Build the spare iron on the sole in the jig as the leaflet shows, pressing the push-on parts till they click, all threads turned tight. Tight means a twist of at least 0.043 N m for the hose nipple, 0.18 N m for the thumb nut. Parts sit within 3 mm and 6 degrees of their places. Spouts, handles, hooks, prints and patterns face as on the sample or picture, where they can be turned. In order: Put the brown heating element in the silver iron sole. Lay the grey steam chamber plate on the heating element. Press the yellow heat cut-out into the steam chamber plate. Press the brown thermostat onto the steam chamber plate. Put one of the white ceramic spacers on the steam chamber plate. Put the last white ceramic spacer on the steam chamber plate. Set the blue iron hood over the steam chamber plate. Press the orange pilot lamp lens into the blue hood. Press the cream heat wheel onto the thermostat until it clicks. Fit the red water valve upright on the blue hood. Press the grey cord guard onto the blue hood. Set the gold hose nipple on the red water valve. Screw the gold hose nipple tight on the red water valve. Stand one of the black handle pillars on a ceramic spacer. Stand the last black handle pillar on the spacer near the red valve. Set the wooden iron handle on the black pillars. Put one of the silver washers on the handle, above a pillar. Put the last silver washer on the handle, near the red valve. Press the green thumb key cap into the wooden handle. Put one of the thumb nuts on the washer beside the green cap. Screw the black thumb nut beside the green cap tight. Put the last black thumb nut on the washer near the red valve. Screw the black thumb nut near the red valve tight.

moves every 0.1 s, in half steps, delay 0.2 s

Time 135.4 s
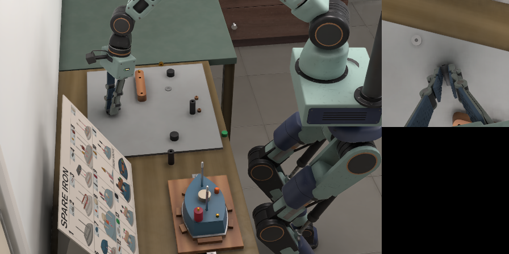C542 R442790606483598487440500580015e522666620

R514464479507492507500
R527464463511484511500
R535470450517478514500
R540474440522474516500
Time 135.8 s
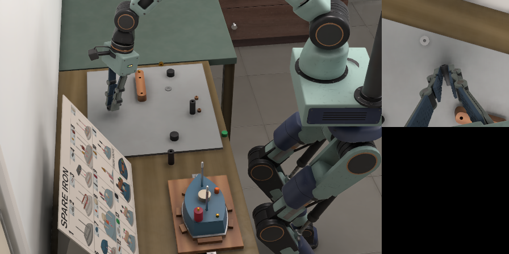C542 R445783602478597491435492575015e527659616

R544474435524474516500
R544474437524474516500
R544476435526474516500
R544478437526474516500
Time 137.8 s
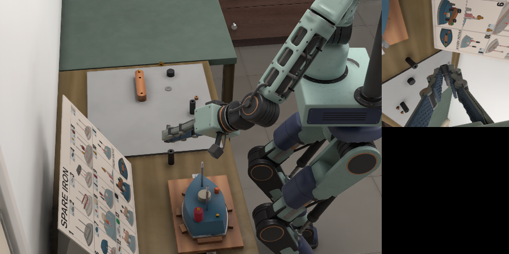C542 R491755533428558538431442456015e588653548

R544476437537488504500
R544476435537488504500
R544476435539488504500
R542476438539490504500
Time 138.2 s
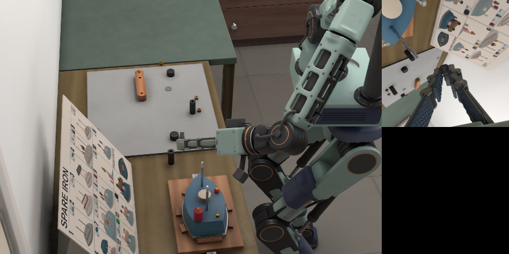C542 R501750520422544545438455436015e593660541

R544474435539490504500
R542476436538492502500
R542474436538492502500e525558463
R542478438536494503500
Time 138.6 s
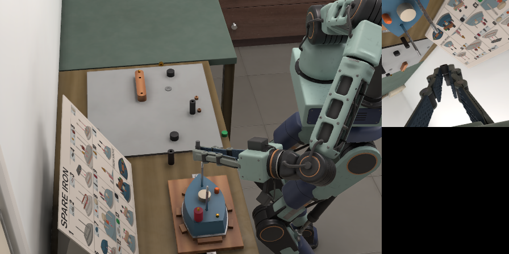C542 R510744506418528550443475421015e598671533

R541484442536496502500
R532510453530496501500
R521538468520498502500
R510568483510498503500
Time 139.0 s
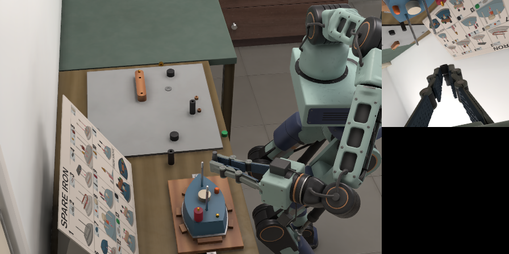C542 R519742493416514553446496416015e601684526

R503592494504498502500
R500602500
R498592500
R498570500
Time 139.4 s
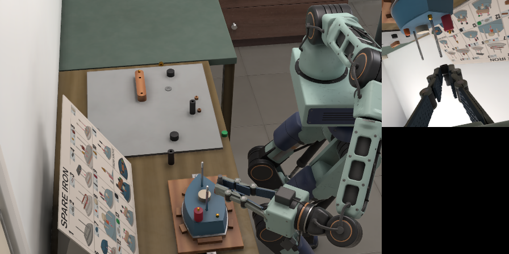C542 R521760491416510553447500415015e600700521

R500548500
R500522500
hold
hold
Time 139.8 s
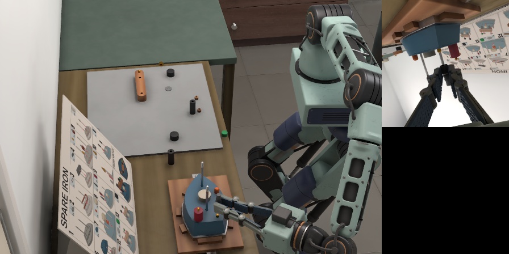C542 R520771491416510553447500415015e599709519

hold
R500510500
R500520500500500498500
R500526500
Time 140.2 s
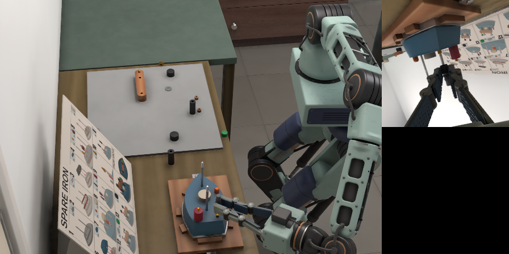C542 R520772491416511553447500415015e599709519

R500526500
R500522500
R498516500
R498510500
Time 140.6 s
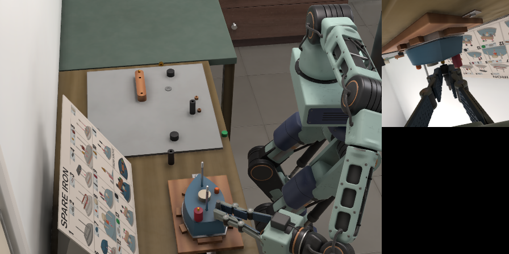C542 R521777491416511553447500415015e598713519

R500508500
hold
hold
hold
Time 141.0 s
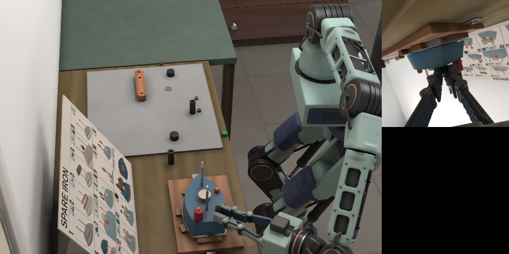C542 R520779491416511553447500415015e598714519

R500504500
R500508500
R500514500
R498518500
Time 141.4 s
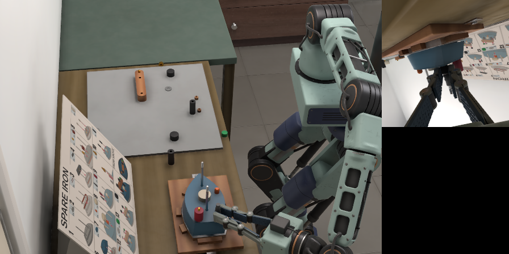C542 R521779491416511553447500415015e598715519

R498522500
R498524500
hold
hold
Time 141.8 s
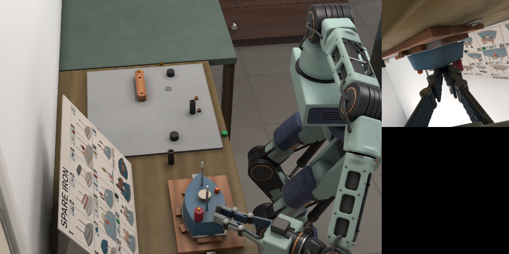C542 R521779491416509553447499415015e598717519

R498518500
R498514500
R498506500
R498500500
R498496500
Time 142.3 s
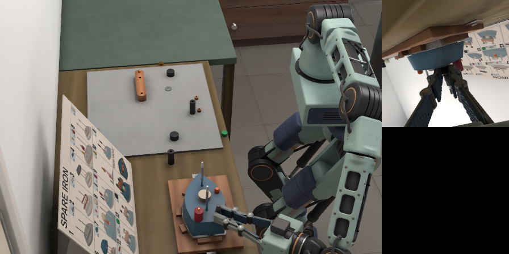C542 R521779491416510553447499415015e598716519

R500492500
hold
R500494500
hold
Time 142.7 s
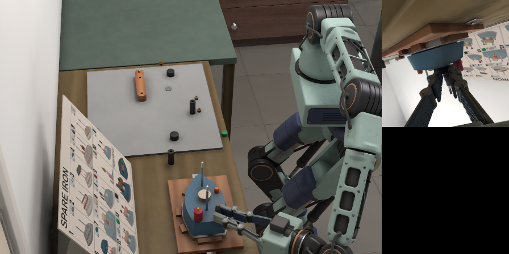C542 R520778491416512553447500415015e598714519

hold
R500502500
R500504500502500502510
R500504500500500500509
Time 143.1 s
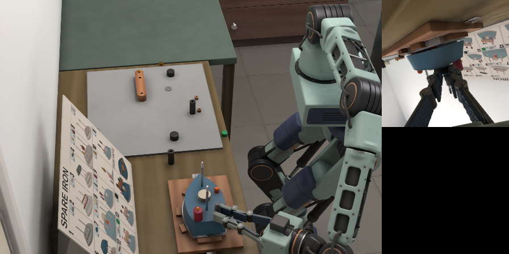C542 R520778491416512553447500415015e598714519

R500502500500500500500
hold
R500498500
R500484500
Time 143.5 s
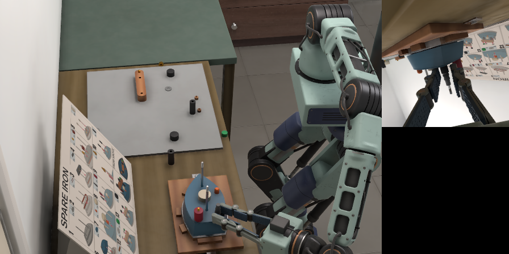C542 R520779491416511553447500415024e598715519

R500464500
R500432500
R500408502
R500394502
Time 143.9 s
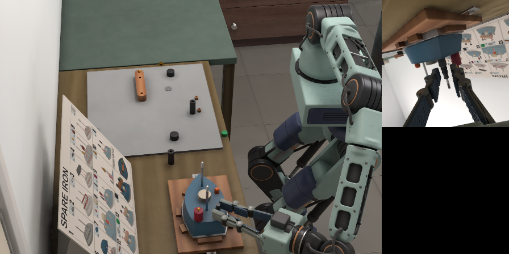C542 R520770491416511553447500415024e599707520

R498394504498502498500
R492412519492502497500
R482442538483500494500
R472478561473502491500e498404544
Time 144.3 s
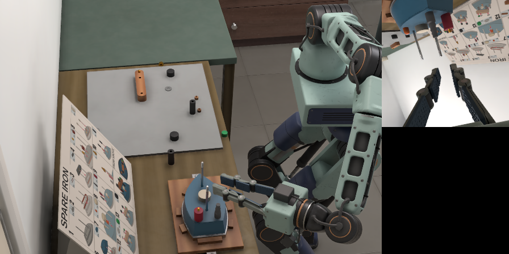C542 R519749493416514552447498415024e600689524

R465504576464504485500e491404551
R460518586460504484500
R460522588460506482500
R462522586462508482500
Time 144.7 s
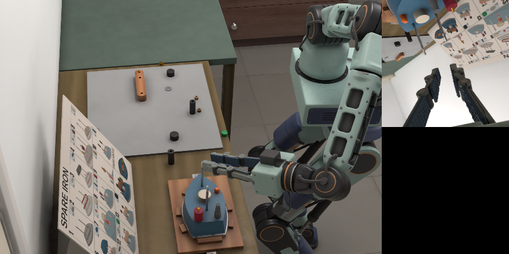C542 R512748508419535547445483418024e598667536

R462520584462508482497
R462520586462508482500
R462520584464510479500
R460520586464512479500
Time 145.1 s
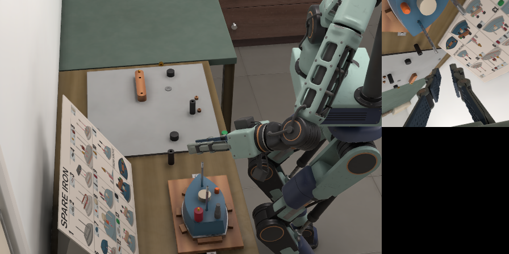C542 R504753527427557538438469428021e591651551

R460520584464512479500
R460520586464514477500
R462520584466514477500
R462520584468514477500
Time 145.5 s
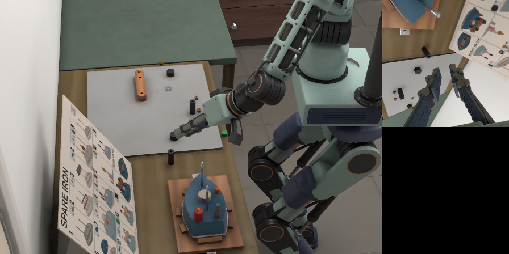C542 R495758546441577526426462444021e582640568

R462520586468516477500
R463518578470514479500e459490556
R467516570474512480500
R471514569476512482500
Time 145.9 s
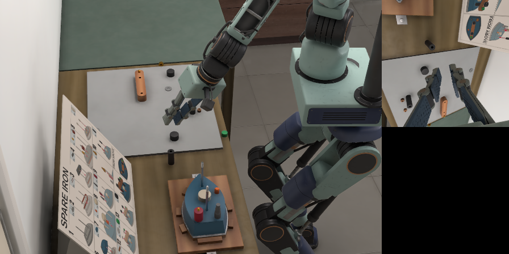C542 R487762564457590511415464462021e573636582

R473516579478512482500
R478518588482512482500
R484520600485510485500
R489522610487508487500
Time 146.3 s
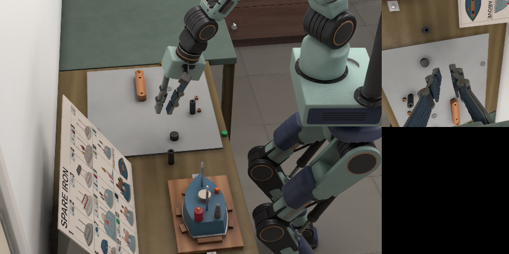C542 R482766580470595500408471475021e563636595

R493524615489506487500
R493524617489506489500
R491524617489508489500
R493524617491508489500e461522556
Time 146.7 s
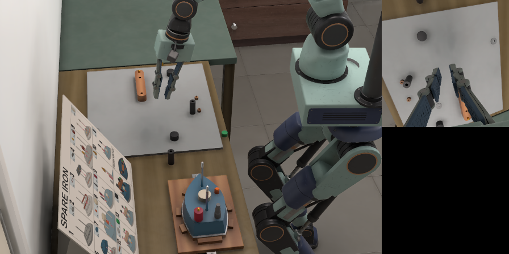C542 R480771604479597492404477483021e555639609

R493524617491508489500e459526556
R493522617491508489500e460532560
R493522619491508489500e460538564
R493524615491506489500
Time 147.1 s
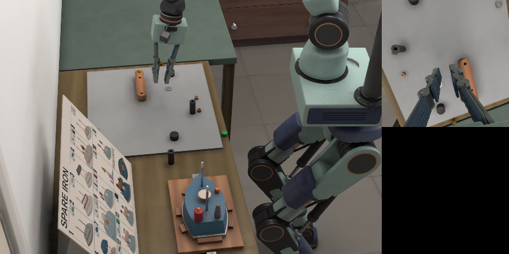C542 R478775629487598485402485490021e546644622

R491524615491506487500
R491524615491508487500
R492522609493508489500
R496520599493506491500
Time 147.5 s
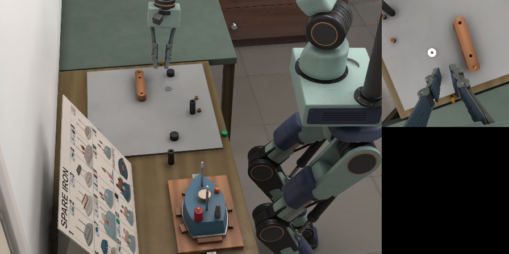C542 R477780654495597478400494496021e538655637

R497514573495504492500
R496510547498504496500
R498504518
hold
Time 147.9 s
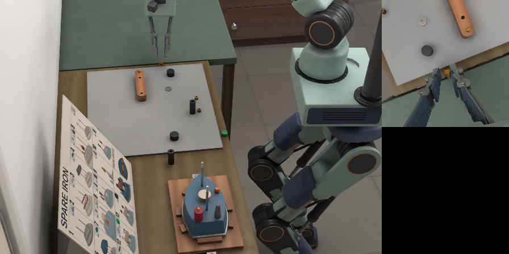C542 R476784670500596473400500500021e533665647

hold
hold
hold
R500510500
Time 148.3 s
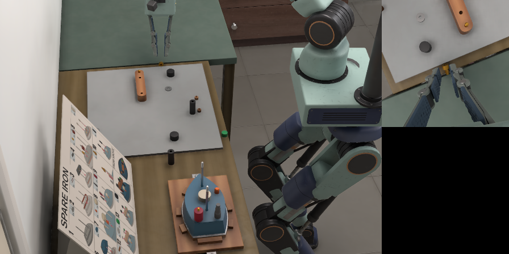C542 R476784671500596474400500500021e533665647

R500522500
R500536500
R500540500e482520502
R500532500e486516499
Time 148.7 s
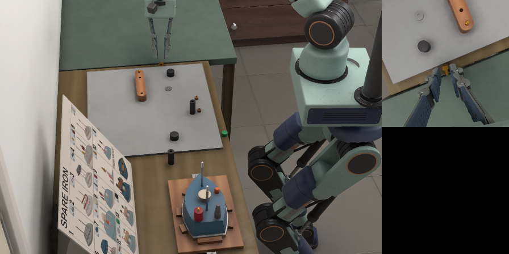C542 R476788671500597474400500500021e532667648

R500518500e492510501
R500506500e498504502
hold
hold
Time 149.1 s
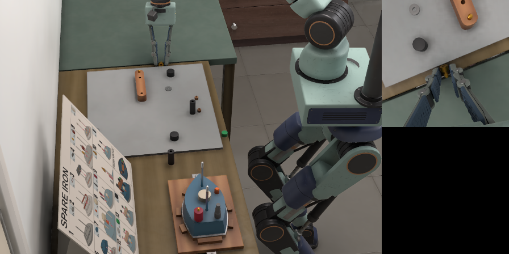C542 R476793671500596474400500500021e530670648

R500500500502500500486
hold
R500500500500500500500
hold
hold
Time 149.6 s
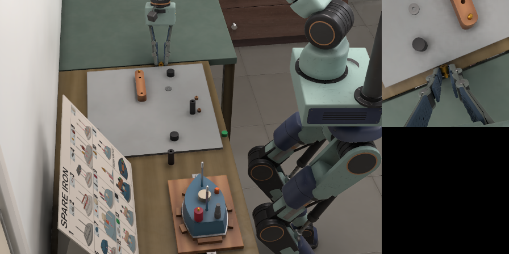C542 R476793671500597475400500500016e530669648

hold
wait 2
R500492500
R500482498
R503470486498506496500
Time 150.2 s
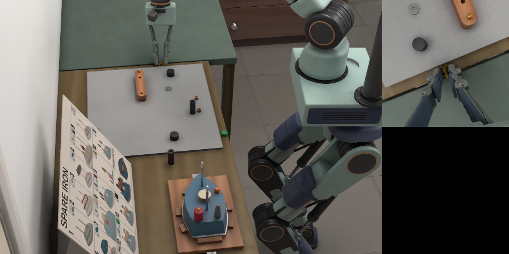C542 R476793671500597474400500500015e530669648

R505464471495512492500
R507466451491520487500
R512472433486526481500
R512478420486530477500
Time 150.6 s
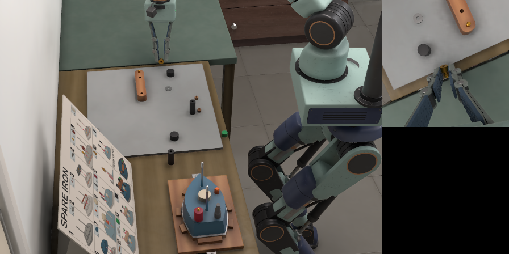C542 R476786667501596472400503507015e531665645

R514478414486532477500
R514480414486532475500
R514480416486532475500
R514480418487530473500
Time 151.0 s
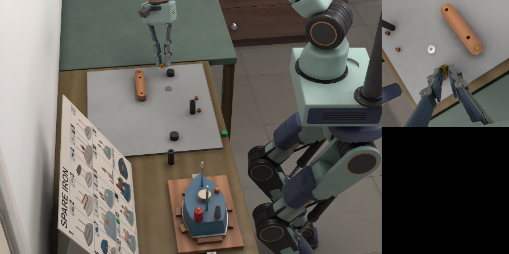C542 R479781649509592461406521528015e531662638

R514478416487530473500
R514478414489530471500e493494469
R514478416489530471500e493496467
R512480416489528471500
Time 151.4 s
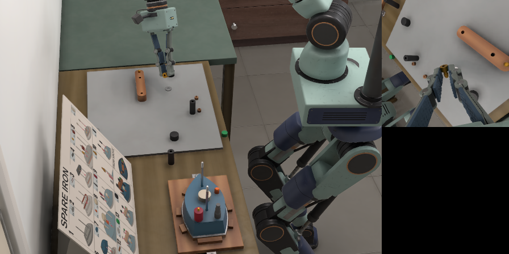C542 R482777631516585451421541546015e530661632

R514480416491528469500
R514478416491526469500
R514478414491526467500
R514478416493526467500
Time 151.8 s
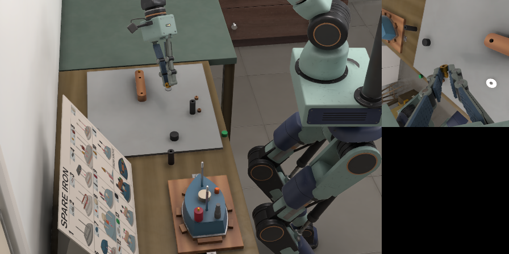C542 R485772613523578441444560557015e529660626

R514480414493526465500
R512478416493524467500
R514480418495522464500
R514478418495522464500
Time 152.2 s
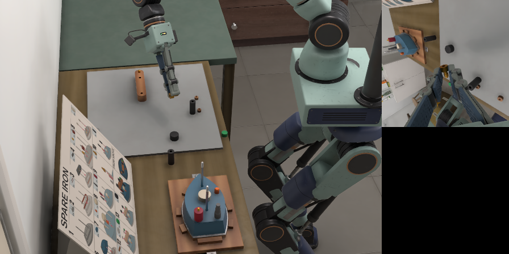C542 R488768595529568432473574562015e528660621

R512480418495520464500
R514478416494520462500e489506469
R514480416496518462500
R514478414496518462500
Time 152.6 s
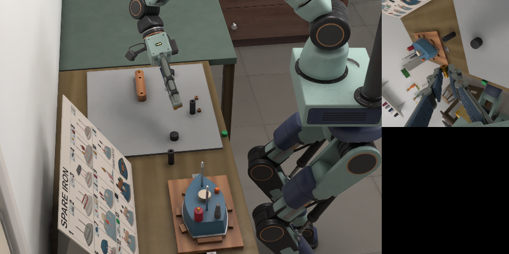C542 R491763577534557425503579561015e526660615

R512478418496516462500
R514478418496516460500
R514480416498514460500
R512480418498514460500
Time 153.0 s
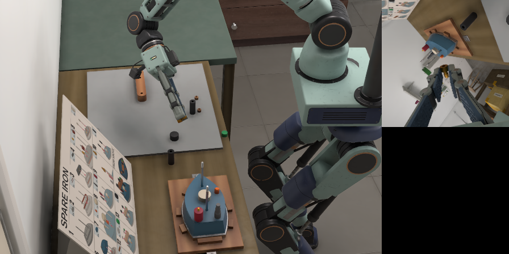C542 R494758558539544419534575557015e524662609

R512478418498512460500
R514476416498510460500
R512478416500510460500
R514478416500510458500e493516465
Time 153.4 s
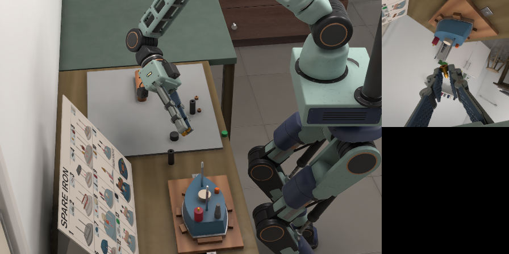C542 R497754540543531415560561552015e522665603

R514480418500508458500
R514480416500506458500
R512478418498506460500
R512478418500504458500
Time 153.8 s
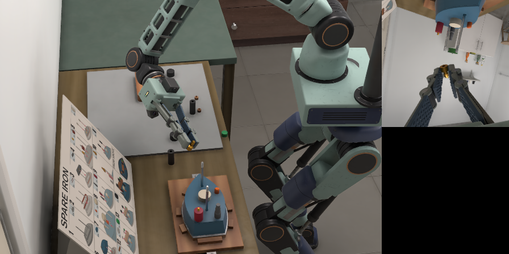C542 R500749522545517413579538548015e520669596

R512480420500502460500
R511490427501502464500
R510506439501502468500
R506534459500500478500e481548472
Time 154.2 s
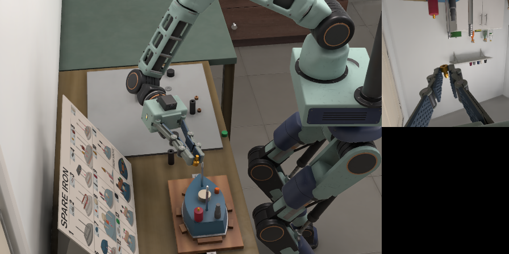C542 R502745504547503412587513547015e518675589

R502560480499500490500
R501576492500500496500
R500574498
R500558500
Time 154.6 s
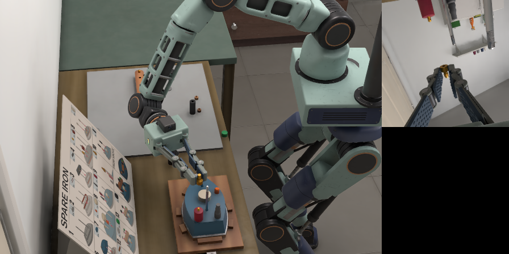C542 R504754496547497412588500547015e513687585

R500538502
R500518502
hold
R500500500
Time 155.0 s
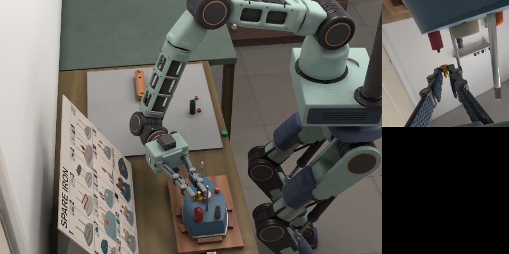C542 R504765496547496412588500547015e511694584

hold
R500502500
R500508500
R500516500500502500500
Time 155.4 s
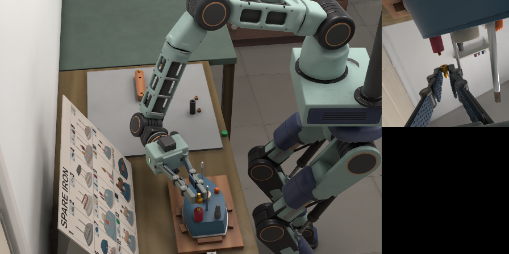C542 R504765496547497412588500547015e511694584

R500524500
R500526500
R500522500
R500514500
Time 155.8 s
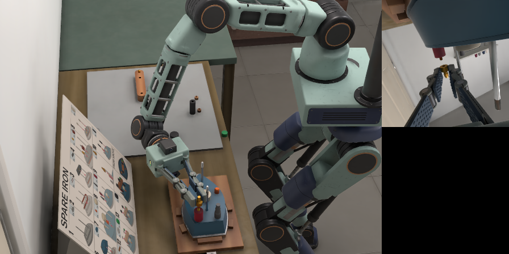C542 R504769496546497411589500546015e509697584

R502508500
R500506500
R500504500
hold
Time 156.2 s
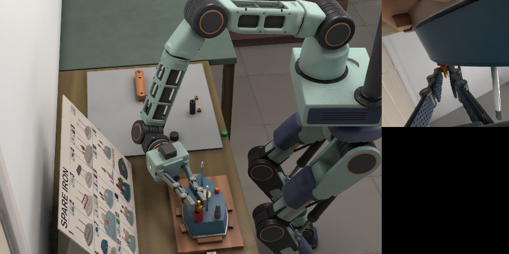C542 R504772496546497411589500546015e509699584

hold
R500500500500500500510
R500500500500500500506
hold
hold
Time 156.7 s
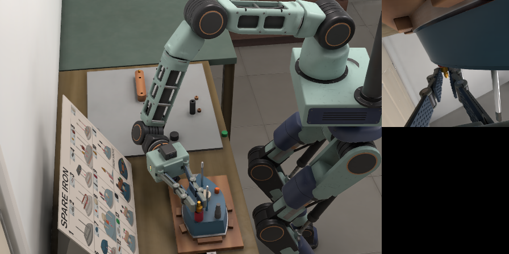C542 R504772496546497411589500546020e509700584

R502492500
R502478500e508478495
R500452500
R500426500
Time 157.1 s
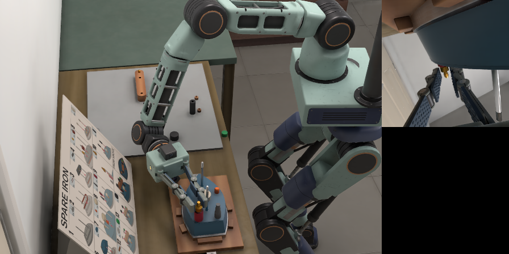C542 R504771496546497411589500546021e510698583

R502408500
R502402500500500502500
R500414500501500508500
R500440500500500518500
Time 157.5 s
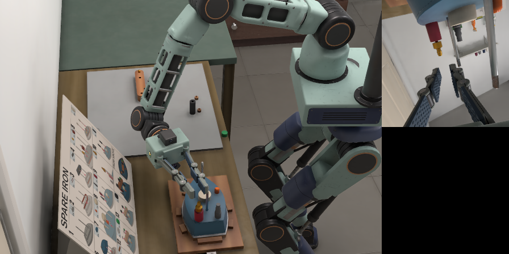C542 R504755496546497411589500546022e515682586

R500470498499498530500
R502492496500496542500e525464490
R502506496501496548500e527468487
R502510496501494550500
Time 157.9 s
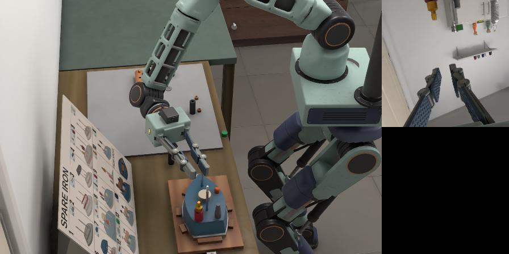C542 R504744496546505411587516546022e521672586

R500512498501492548500
R500510498501490550500
R502512498503490548500
R502512498503488548500
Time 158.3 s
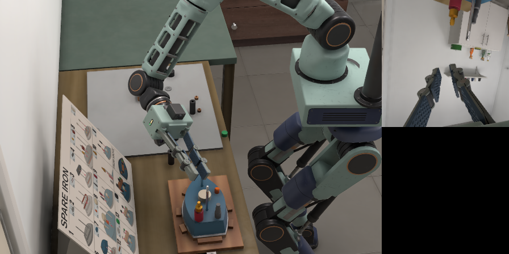C542 R504746495545523414573546550022e526665585

R502512498503484548500
R502510498502482546500
R502510498502482546500
R502510498502480546500
